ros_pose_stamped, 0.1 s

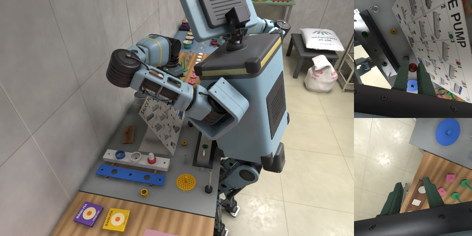R 256 -398 282, 0 -1 -100, 59 81 0, 40. L 324 89 311, 0 0 -100, 96 -29 0, 17. Base. Camera -223 869 916, 43 -64 -64, -84 -54 -3
right_pose: {position: {x: 0.2560, y: -0.3977, z: 0.2818}, orientation: {x: 0.308, y: 0.951, z: -0.003, w: 0.003}}
right_gripper: {position: 0.0396}
left_pose: {position: {x: 0.3239, y: 0.0892, z: 0.3110}, orientation: {x: 0.805, y: 0.594, z: 0.001, w: 0.002}}
left_gripper: {position: 0.0167}
base: {forward: 0.0000, left: 0.0000, turn_left: 0.000}

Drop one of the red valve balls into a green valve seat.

right_pose: {position: {x: 0.2563, y: -0.3976, z: 0.2822}, orientation: {x: 0.308, y: 0.951, z: -0.003, w: 0.004}}
left_pose: {position: {x: 0.2883, y: 0.0731, z: 0.2770}, orientation: {x: 0.805, y: 0.593, z: -0.002, w: 0.002}}
left_gripper: {position: 0.0137}
base: {forward: -0.0001, left: 0.0001, turn_left: 0.000}
